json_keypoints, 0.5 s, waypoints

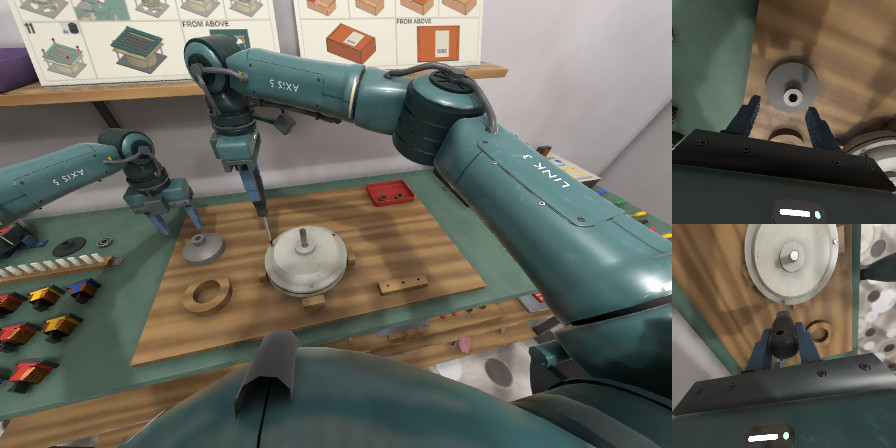R 510 60 250, 0 0 -100, -100 8 0, 31. L 583 274 120, 1 0 -100, 9 -100 0, 64. Base. Camera 109 -18 518, 70 -16 -70, -22 -98 0
{"right": {"points": [510.5, 60.3, 369.9, 536.0, 58.4, 249.9, 484.9, 62.6, 249.9]}, "left": {"points": [581.9, 273.6, 240.1, 586.6, 232.1, 120.1, 579.2, 315.5, 120.1]}, "base": [0.0, 0.0, 0.000]}

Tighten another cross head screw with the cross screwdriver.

{"right": {"points": [513.2, 60.1, 370.4, 523.2, 78.4, 250.5, 502.9, 42.0, 250.4]}}
